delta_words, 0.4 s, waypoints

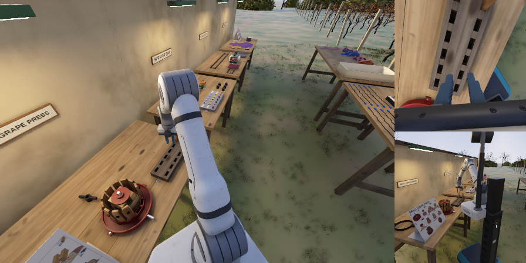R -162 647 631, -1 100 0, 100 1 0, 24. Base. Camera 844, 0 67 75, 100 0 0

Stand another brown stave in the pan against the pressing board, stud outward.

R right 73 down 9 away 129 cw 20 B500500500
